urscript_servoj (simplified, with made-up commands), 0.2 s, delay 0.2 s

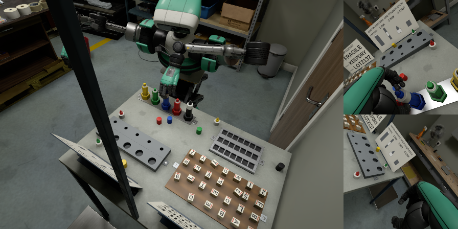R joints 136 71 -91 97 102 -79 4, 549 -308 1062, 0 0 -100, 90 43 0, 17, tips 15 24 124, 15 69 125, 6 43 74, -10 40 66, -22 39 60. L joints 150 46 -105 136 87 -80 91, 417 75 969, 0 -1 -100, -100 -3 0, 36, tips 15 -21 124, 24 -72 125, 6 -72 125, -10 -41 66, -22 -40 59. Torso joints 138. Base. Camera 1084 399 1639, -61 -26 -75, -43 90 3
right: servoj([2.3766, 1.2339, -1.5841, 1.6973, 1.7772, -1.3838, 0.0734])
right: rq_move(210)
right: set_thumb([0.015, 0.024, 0.124])
right: set_index([0.015, 0.069, 0.125])
right: set_middle([0.006, 0.043, 0.074])
right: set_ring([-0.010, 0.040, 0.066])
right: set_little([-0.022, 0.039, 0.060])
left: servoj([2.6226, 0.8033, -1.8306, 2.3746, 1.5204, -1.3981, 1.5897])
left: rq_move(159)
left: set_thumb([0.015, -0.021, 0.124])
left: set_index([0.024, -0.072, 0.125])
left: set_middle([0.006, -0.072, 0.125])
left: set_ring([-0.010, -0.041, 0.066])
left: set_little([-0.022, -0.040, 0.059])
set_torso([0.138])
set_base([0.000, 0.000, 0.0000])

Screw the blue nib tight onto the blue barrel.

right: servoj([2.3789, 1.2334, -1.5824, 1.6960, 1.7784, -1.3860, 0.0733])
right: set_middle([0.006, 0.044, 0.075])
right: set_ring([-0.010, 0.040, 0.065])
right: set_little([-0.021, 0.039, 0.060])
left: servoj([2.6597, 0.4360, -1.8833, 2.1156, 1.8126, -1.7649, 2.3843])
left: set_ring([-0.010, -0.041, 0.065])
left: set_little([-0.021, -0.040, 0.059])
set_torso([0.137])
set_base([0.000, 0.000, -0.0002])
